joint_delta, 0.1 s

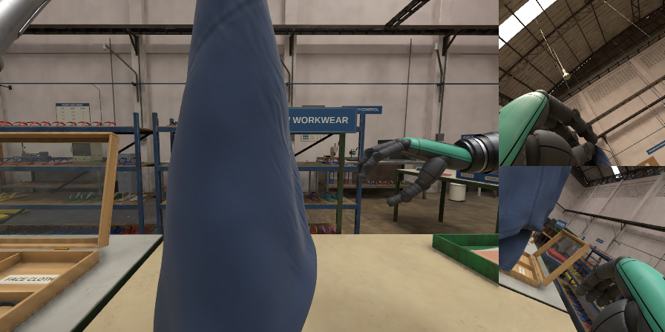R joints 113 53 -58 63 144 -76 -54, 633 -237 289, 19 66 -73, 23 69 69, 51, tips 15 14 125, 21 80 125, 4 80 126, -12 81 122, -28 83 109. L joints 140 4 -10 26 123 -71 -36, 503 30 670, -13 -97 -18, 3 18 -98, 0, tips 18 -46 122, 26 -56 126, 4 -51 124, -12 -48 122, -27 -50 109. Torso joints 97. Base. Head 0 -14. Camera 251 0 363, 100 0 -10, 0 -100 0

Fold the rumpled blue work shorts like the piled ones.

R457484560500534489484501t500500500i501500500m500500500r500499500l500500500 L500500500500500501500500t501475487i494519491m501505497r500500500l500500500 B500500500 E500501
